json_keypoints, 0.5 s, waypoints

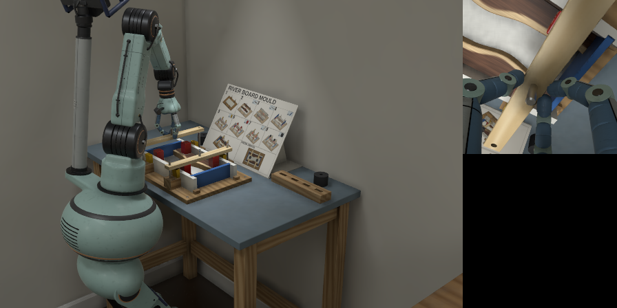R 293 200 141, 0 -9 -100, 2 100 -9, 24, tips 0 -28 147, 10 12 142, -10 12 142. Base. Camera -955 -1598 931, 61 70 -37, 75 -66 0
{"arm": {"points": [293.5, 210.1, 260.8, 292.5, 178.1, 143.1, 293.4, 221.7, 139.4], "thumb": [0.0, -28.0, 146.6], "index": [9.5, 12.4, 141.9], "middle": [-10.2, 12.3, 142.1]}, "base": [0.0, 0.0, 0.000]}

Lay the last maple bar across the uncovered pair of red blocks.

{"arm": {"points": [293.1, 212.8, 250.4, 292.6, 186.7, 132.4, 292.9, 215.4, 129.6], "thumb": [0.0, -9.2, 139.3], "index": [4.5, 0.4, 136.9], "middle": [-4.2, 1.4, 137.1]}, "base": [-0.1, -0.1, 0.000]}
